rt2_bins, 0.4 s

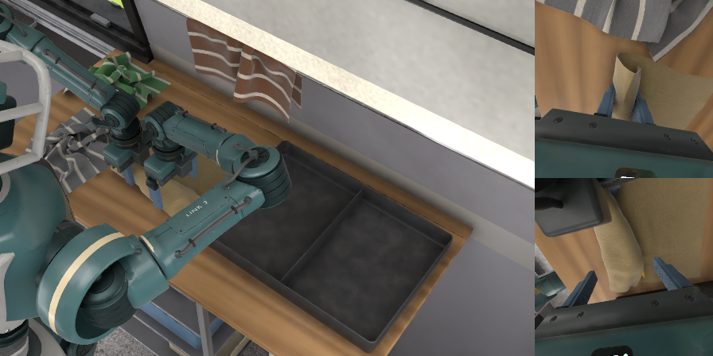R 411 -18 55, 0 0 -100, 100 -1 0, 100. L 405 100 18, 1 0 -100, 100 -1 1, 28. Base. Camera -255 -763 1290, 51 38 -78, 60 -80 0

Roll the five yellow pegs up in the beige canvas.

0 128 128 119 128 128 128 24 128 128 128 128 128 128 196 128 128 128
